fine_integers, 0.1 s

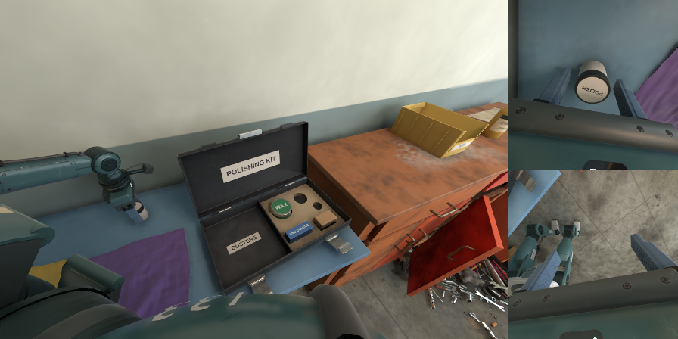R 333 -320 292, 0 0 -100, 26 -97 0, 110. L 315 514 36, 0 0 -100, -65 -76 0, 68. Base. Head 20 41. Camera 108 29 530, 71 26 -66, 35 -94 0
33349,-32000,29234,31106,4074,-59,11000,31458,51386,3569,29424,-10950,60,6785,0,0,0,3523,7200

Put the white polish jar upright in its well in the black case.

33371,-32013,29227,31106,4073,-61,11000,31471,51367,3379,29430,-10961,79,6785,-19,-18,2,3499,7200
